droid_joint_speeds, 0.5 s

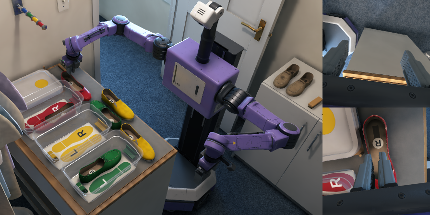R joints 90 87 97 99 -60 -124 -37, 448 -542 932, 0 -25 -97, -100 -1 0, 13. L joints 155 80 38 115 -36 -120 -18, 418 379 980, 0 0 -100, 100 0 0, 94. Torso joints 673. Base. Camera 1214 729 2204, -54 -43 -72, -71 70 11

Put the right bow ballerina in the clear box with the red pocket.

[-0.14, 0.02, -0.18, 0.01, -0.30, 0.45, -0.18, 0.86, 0.00, 0.00, 0.00, 0.00, 0.00, 0.00, 0.00, 0.00, 0.000, 0.000, 0.000, 0.000]
